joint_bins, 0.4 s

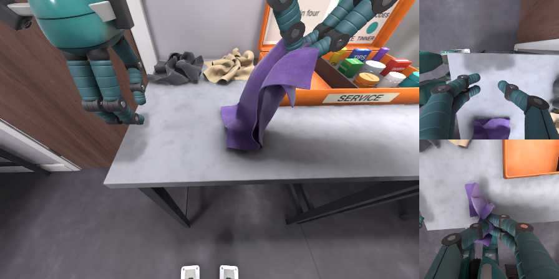R joints 108 56 -93 121 -80 72 -6, 361 -103 156, 1 0 -100, 0 -100 0, 0, tips 0 -7 144, 12 5 145, -12 6 145. L joints 107 52 -109 119 -88 58 84, 365 121 69, 0 0 -100, 100 -1 0, 30, tips 0 24 145, 12 -23 147, -12 -23 147. Torso joints 484. Base. Head 0 52. Camera 183 0 213, 61 0 -79, 0 -100 0

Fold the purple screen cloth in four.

110 147 118 137 107 118 117 0 128 128 128 128 128 128 128 128 128 128 128 128 128 128 128 128 61 128 128 128 128 128 128 128 128 128 128 128 128 128 128 128
